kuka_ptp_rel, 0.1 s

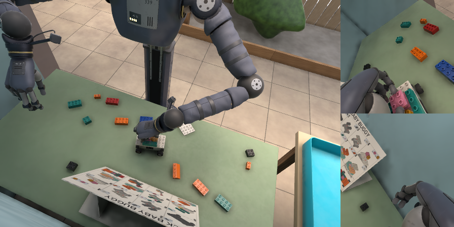R joints 77 59 -73 118 64 -69 40, 526 -201 334, 1 0 -100, 94 35 1, 44, tips 15 17 124, 24 76 125, 6 77 125, -10 41 66, -21 39 60. L joints 40 49 -69 105 78 -50 -37, 412 122 88, -4 0 -100, -16 99 1, 16, tips 18 -25 107, 17 -67 108, 6 -45 63, -10 -42 56, -22 -42 51. Torso joints 757. Base. Camera 831 290 883, -58 -11 -81, -29 96 8

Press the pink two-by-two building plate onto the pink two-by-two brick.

R: PTP_REL {A1 0.01, A2 0.03, A3 0.01, A4 0.05, A5 0.00, A6 -0.01, A7 0.03}
L: PTP_REL {A1 -0.13, A2 0.03, A3 -0.03, A4 -0.05, A5 -0.02, A6 0.13, A7 -0.13}
L: GRIP(0.8)
